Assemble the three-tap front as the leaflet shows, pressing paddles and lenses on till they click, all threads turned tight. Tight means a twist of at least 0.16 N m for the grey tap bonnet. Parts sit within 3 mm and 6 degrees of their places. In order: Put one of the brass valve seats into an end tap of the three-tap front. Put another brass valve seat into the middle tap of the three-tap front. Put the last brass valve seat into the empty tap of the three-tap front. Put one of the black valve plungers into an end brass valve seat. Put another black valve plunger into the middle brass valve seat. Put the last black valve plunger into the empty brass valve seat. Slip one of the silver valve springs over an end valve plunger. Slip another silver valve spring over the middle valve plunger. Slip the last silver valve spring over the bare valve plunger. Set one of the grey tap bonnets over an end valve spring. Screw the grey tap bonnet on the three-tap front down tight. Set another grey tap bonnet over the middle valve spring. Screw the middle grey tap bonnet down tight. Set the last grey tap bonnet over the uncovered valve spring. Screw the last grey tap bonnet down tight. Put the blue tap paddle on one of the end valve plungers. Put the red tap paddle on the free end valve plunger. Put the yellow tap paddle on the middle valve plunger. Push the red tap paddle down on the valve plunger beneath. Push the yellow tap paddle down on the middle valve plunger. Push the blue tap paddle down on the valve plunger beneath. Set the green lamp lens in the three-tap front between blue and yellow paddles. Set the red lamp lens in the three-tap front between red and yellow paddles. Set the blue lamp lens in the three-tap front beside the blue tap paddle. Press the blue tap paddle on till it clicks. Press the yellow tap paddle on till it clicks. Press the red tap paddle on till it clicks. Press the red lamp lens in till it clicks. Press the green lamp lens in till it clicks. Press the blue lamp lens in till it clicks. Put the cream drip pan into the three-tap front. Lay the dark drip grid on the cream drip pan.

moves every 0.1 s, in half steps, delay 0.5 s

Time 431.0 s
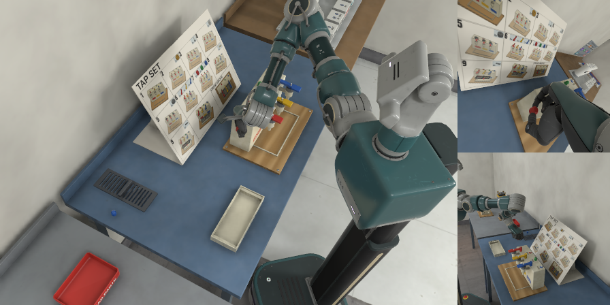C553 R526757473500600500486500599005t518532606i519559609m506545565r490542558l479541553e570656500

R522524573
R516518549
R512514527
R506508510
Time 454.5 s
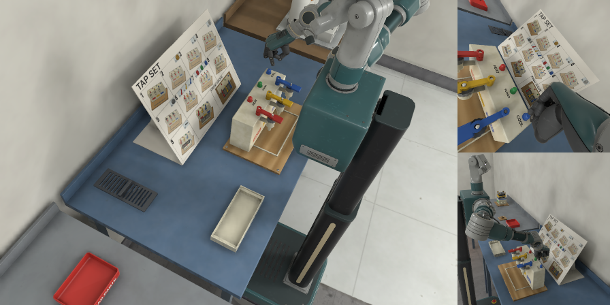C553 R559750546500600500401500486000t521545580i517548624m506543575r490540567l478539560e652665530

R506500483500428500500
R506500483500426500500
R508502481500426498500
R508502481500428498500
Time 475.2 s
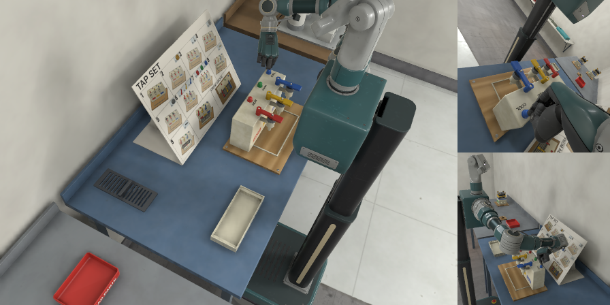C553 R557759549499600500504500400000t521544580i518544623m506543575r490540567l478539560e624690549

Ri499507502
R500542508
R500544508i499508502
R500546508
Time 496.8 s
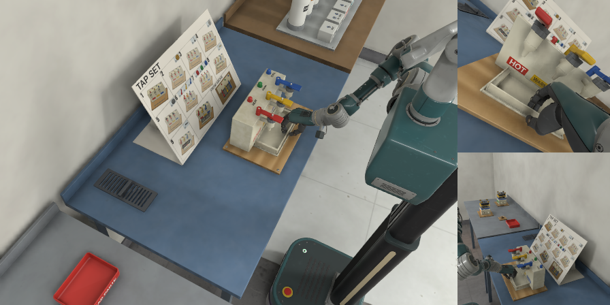C553 R578799502477597510415476546017t515531624i524562625m506563625r490542560l478541554e670712520

R508466494l501499501
R517468489
R529472482
R538478478
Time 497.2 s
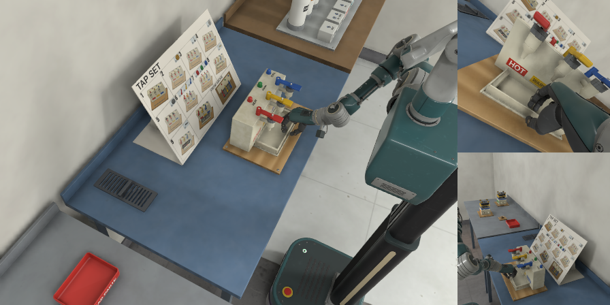C553 R578796502477597510415475546016t515531625i524563625m506562625r490540565l478540558e671710520

R545486475
R542492477
R526496485
R508498494
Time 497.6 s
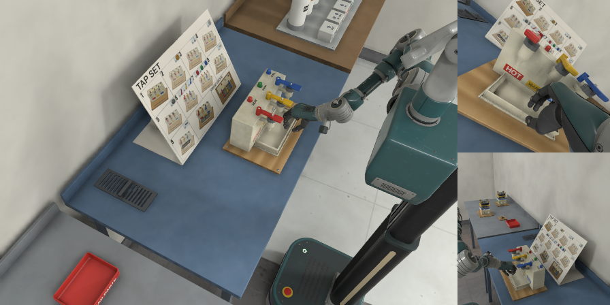C553 R580791501477597510415476546016t515531625i524563625m506562625r490540566l479539560e672706521

hold
hold
hold
hold
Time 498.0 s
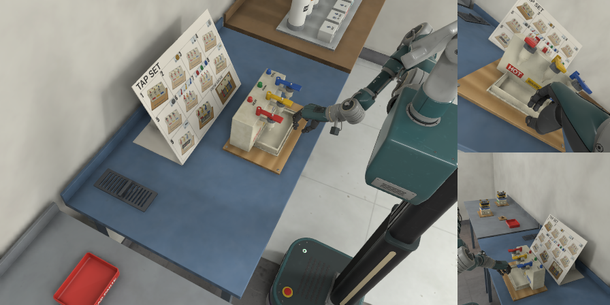C553 R589787496477597510415475546016t515531625i524563625m506562625r490540566l479539560e676699521

Rt500499500i500502501
Rt500490502i499513503m500494496
Rt500475502i498528502m499482477
Rt500464499i495535498m500482461
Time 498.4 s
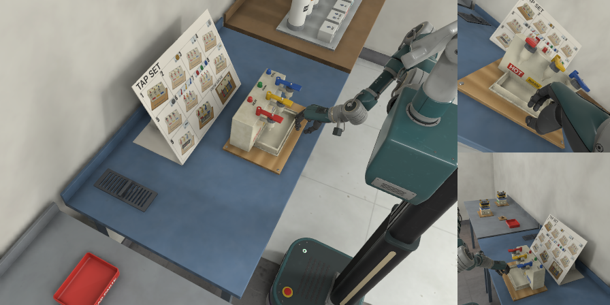C553 R590787496477597510415476546016t515531625i524563625m506562625r490540566l479539560e676699521

Rt500467497i495529496m500489461
Ri493516496m501499474
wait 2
Rm500500498
R502492498t500509501i500495501m500500499
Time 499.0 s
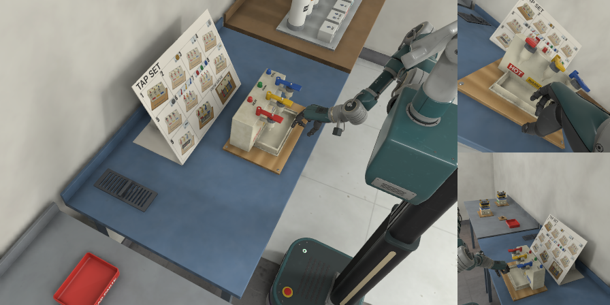C553 R589787496477597510415476546052t515502626i521595627m505543593r490540566l479539560e676699521

R502478500500502500500t500515502i500489502
R506456510496504499500t500515501i500489501
R510434519494506501500t500512500i500488500
R509418531491510502500t500510500i500488500
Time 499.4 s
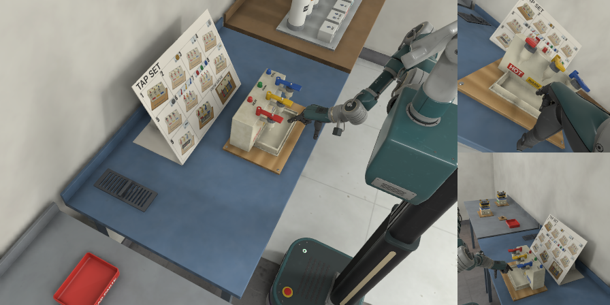C553 R589787496477597510415475546072t515488623i515606624m506544575r490540566l479539560e676699521

R501408541487512501500t500512500i500488500
R481410547485514501500t500512500i500487500
R454418551485516503500t500510500i500488500
R429432552485516503500t500509500i500488500
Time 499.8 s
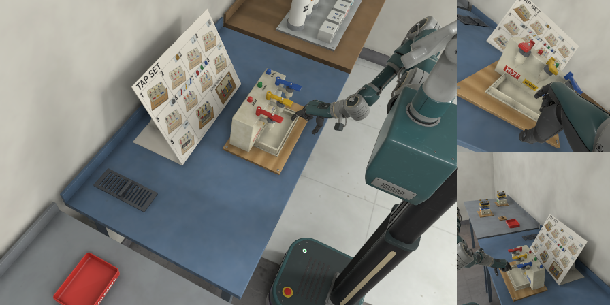C553 R590781498478597508416477548050t515503625i515594625m506544574r490540566l479539560e677694521

R415444550487516505500t500508500i500495500
R409452547487516505500t500503500i500495500
R408452545487516505500i500498500
R415454540487514505500t501511497i501487497m500500499r500500499l500500499
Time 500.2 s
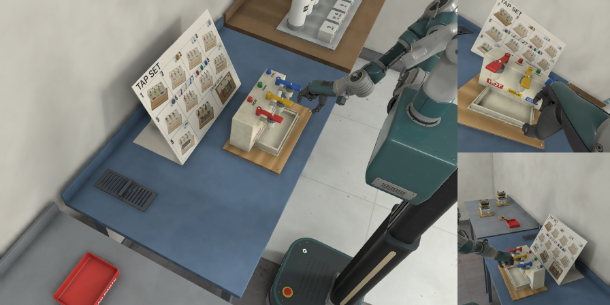C553 R587760508477597501422481559026t515519625i515576625m506544574r490540566l479539560e680672519

R429460533489510504500t500503500i500498500m500500501r500500501l500501500
R445470524493508503500t501510498i501491498m500500499r500500499l500500499
R463480516t502519494i503483494m500500497r500500497l500500498
R480490508t499497501i499503501m500500501r499500500l500499500
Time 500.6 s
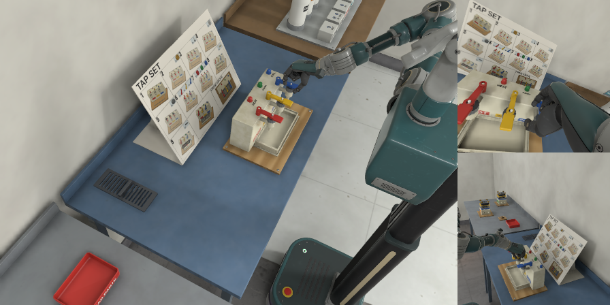C553 R568749519473596494430485569017t515524625i515569626m506543574r490540566l479539560e677684522

R494494501t499490502m500500502r500500501l500500501
Rm500500502r500500502
hold
hold
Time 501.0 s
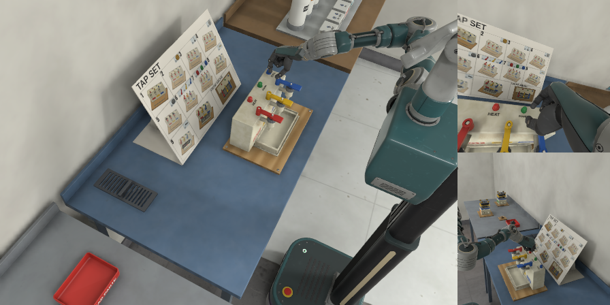C553 R556743525471595489434488574000t516537622i517556623m506543573r490540565l479539559e669698524

B501500503
B502501511
B504502524
B506503537
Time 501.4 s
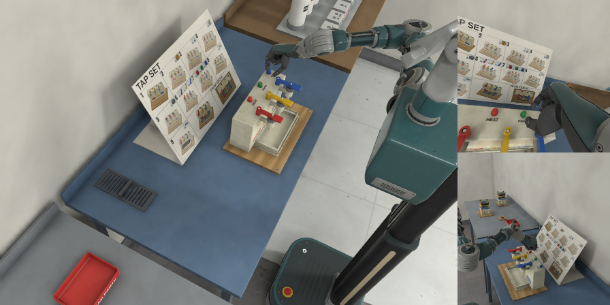C553 R555742526471595490434488574012t515528624i515565626m506543575r490540566l478539560e668699524

B509504549
B510505558
B511506566
B512507572
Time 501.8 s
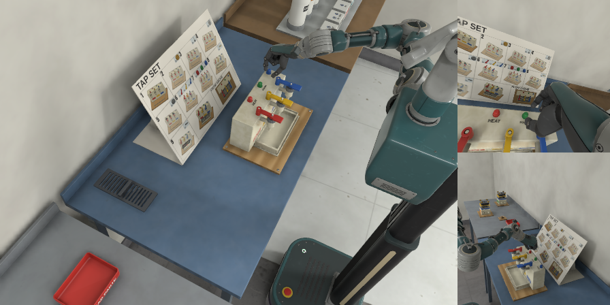C553 R552742524471595489433488573012t515527624i515566626m506543575r490540566l478539560e666699525

B513507577
B513507579
B513507579
B513507576
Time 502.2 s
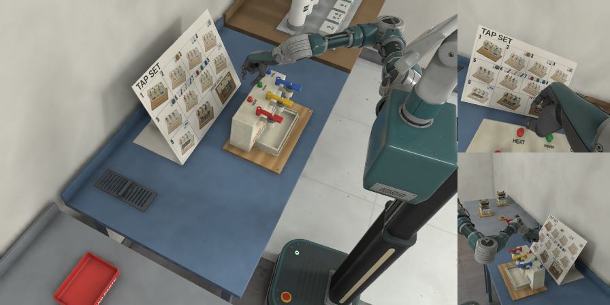C553 R530742510473595485422488562012t515527624i515566626m506543575r490540566l478539560e646699528

B512506571
B511505565
B509505557
B508504547
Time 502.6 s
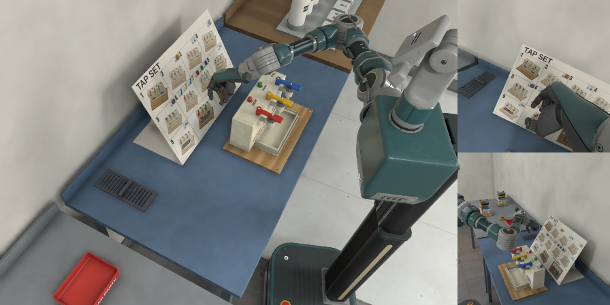C553 R502742483477595479410488543012t515527624i515566626m506543575r490540566l478539560e611699526

B506503536
B504502524
B502501511
hold
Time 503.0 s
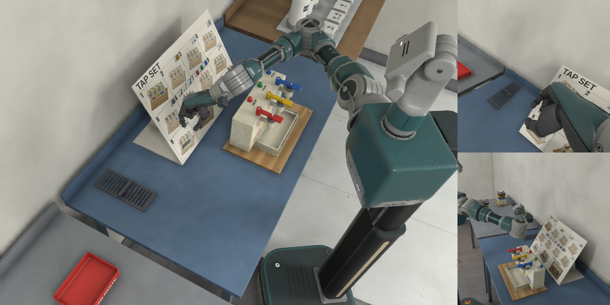C553 R482742454482595475404488523012t515527624i515566626m506543575r490540566l478539560e580698518

hold
hold
hold
hold
